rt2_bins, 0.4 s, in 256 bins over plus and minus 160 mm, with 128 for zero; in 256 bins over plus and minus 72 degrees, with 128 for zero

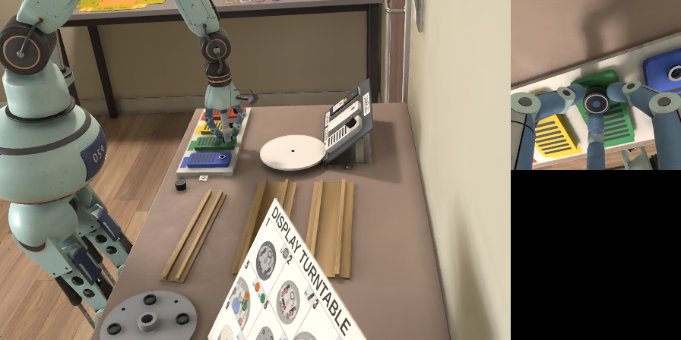R 410 100 45, 0 0 -100, -75 -66 0, 27, tips 0 -21 146, 20 10 146, -18 11 146. Base. Camera 728 -1278 803, -15 84 -53, 99 12 -10

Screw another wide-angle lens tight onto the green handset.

0 128 128 128 128 128 202 195 128 126 128 128 129 128 126 129 128 128 128 128
